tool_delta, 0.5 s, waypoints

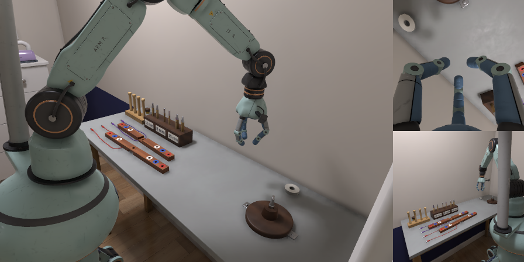R 180 389 734, 0 100 2, -93 0 36, 34, tips 0 -25 146, 22 12 146, -21 12 147. Base. Camera 575, 1 44 90, 100 -3 0

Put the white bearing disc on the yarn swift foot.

R500500500500500500501t500500500i500500500m500500500 B508479500
